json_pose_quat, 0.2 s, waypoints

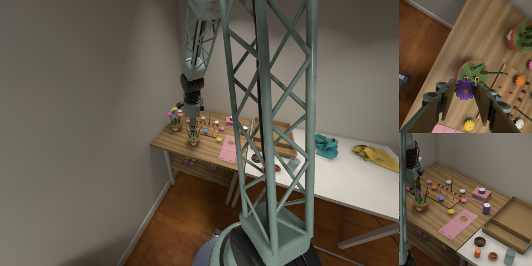R 688 -120 204, 23 -10 -97, 85 -47 25, 43. Base. Head -28 40. Camera 55 170 740, 68 -36 -64, -47 -88 0
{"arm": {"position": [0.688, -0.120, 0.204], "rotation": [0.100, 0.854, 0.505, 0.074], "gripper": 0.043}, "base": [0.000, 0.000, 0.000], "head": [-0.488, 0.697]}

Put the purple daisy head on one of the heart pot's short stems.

{"arm": {"position": [0.689, -0.121, 0.199], "gripper": 0.041}}
